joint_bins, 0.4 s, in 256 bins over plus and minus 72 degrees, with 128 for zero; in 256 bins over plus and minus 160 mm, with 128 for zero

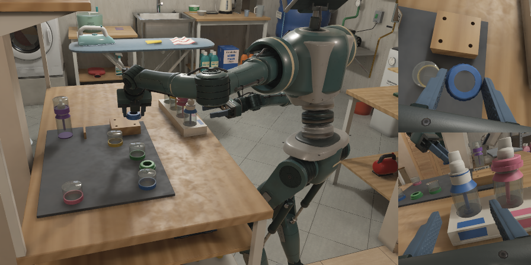R joints 31 15 -81 110 -21 -22 -126, 321 198 81, 37 92 -8, 93 -38 -1, 70. L joints 82 104 -89 102 -67 54 -41, 397 508 134, 51 -29 -81, -50 -86 -1, 51. Torso joints 417. Base. Camera -602 1170 639, 64 -63 -44, -69 -72 3

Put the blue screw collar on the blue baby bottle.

128 128 128 128 128 128 128 163 133 128 131 142 133 142 116 91 128 128 128 128
